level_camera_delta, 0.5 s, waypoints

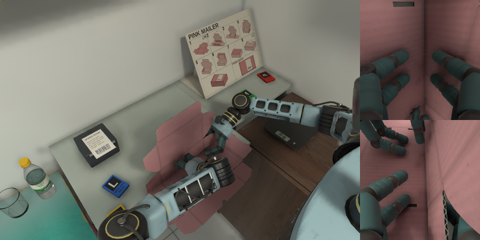R 83 758 575, -65 52 -56, -68 -6 73, 33, tips 19 -23 131, 19 27 131, -19 23 131, -19 -21 129. L 12 759 482, -41 76 50, -48 -65 59, 29, tips 19 23 131, 19 -22 131, -19 -22 131, -19 23 131. Base. Camera 1639, -1 72 69, 100 1 0

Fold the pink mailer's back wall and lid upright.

R500511498507500505482i500487497m500500500r500496504 L545473423485493488520t500505500i500488501m500488501r500505500 B500500500
